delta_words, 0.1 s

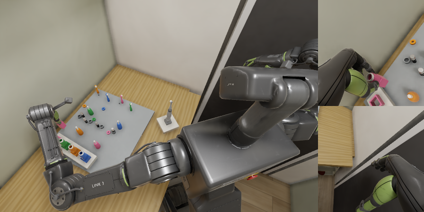R 459 498 537, 0 100 0, -57 0 82, 96, tips 15 -12 123, 21 106 124, 4 106 125, -13 107 122, -28 104 102. L -471 707 409, -1 100 1, 69 1 -72, 9, tips 15 -29 124, 16 -61 125, 6 -45 63, -10 -42 56, -22 -42 51. Base. Camera 848, 4 81 58, 100 -5 0

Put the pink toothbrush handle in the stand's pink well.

R near 1 tipaway 0 L left 9 up 18 near 45 tipnear 1 cw 6 close 9t502484495i503517494m500500500r500500500l500500500 B500500500
